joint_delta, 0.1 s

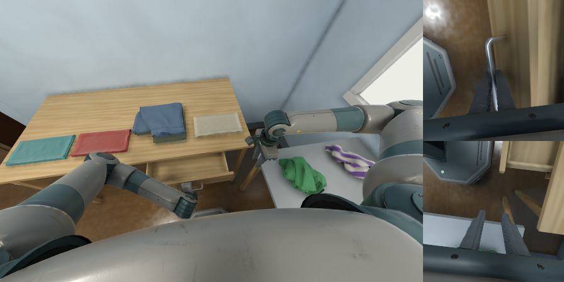R joints 65 59 -94 136 -114 83 -10, 371 -270 901, -7 0 -100, 100 -2 -7, 34. L joints 49 20 -126 120 8 -92 35, 333 76 708, 44 1 -90, 90 2 44, 11. Torso joints 813. Base. Head -9 57. Camera 126 -12 1524, 53 -8 -84, -15 -99 0

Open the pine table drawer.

R500500500501499500501500 L484496493513495482503489 B500500500
